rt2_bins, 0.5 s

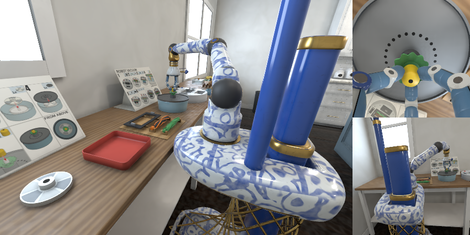R 452 -415 149, -1 1 -100, 0 100 1, 18, tips 0 -18 146, 14 9 146, -13 8 146. Base. Camera 11 597 360, 35 -86 -36, -92 -39 4

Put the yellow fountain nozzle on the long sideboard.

0 95 100 145 128 128 128 251 128 128 128 128 128 129 127 129 129 128 128 128
